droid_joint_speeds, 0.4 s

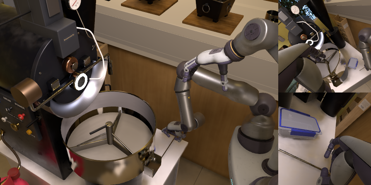R joints 11 68 129 30 -63 -12, 397 -302 41, -1 0 -100, 86 -50 -1, 8, tips 17 30 113, 25 72 114, 6 36 98, -11 31 88. L joints -64 5 89 -32 75 39, 321 16 729, 0 0 -100, -91 42 0, 106, tips 17 12 136, 28 -115 137, 5 -116 138, -18 -116 134. Camera 437 765 1293, 11 -75 -65, -99 -15 1

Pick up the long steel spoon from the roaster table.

[0.11, 0.23, -0.19, -0.10, -0.05, -0.01, 0.92, 0.000, 0.000, 0.000, 0.000, 0.000, 0.000, 0.000, 0.000, 0.000, 0.000, 0.000, 0.000, 0.00, 0.00, 0.00, 0.00, 0.00, 0.00, 0.00, 0.000, 0.000, 0.000, 0.000, 0.000, 0.000, 0.000, 0.000, 0.000, 0.000, 0.000, 0.000]
